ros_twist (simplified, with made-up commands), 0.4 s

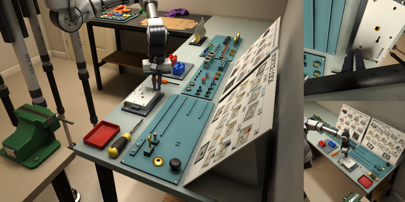R 632 27 41, 0 1 -100, -87 -50 0, 8. Camera 967 -723 529, -36 75 -56, 91 42 -2

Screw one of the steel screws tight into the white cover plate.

twist: {linear: {x: 0.001, y: 0.001, z: 0.002}, angular: {x: -0.01, y: 0.01, z: -2.18}}
gripper: {position: 0.000}
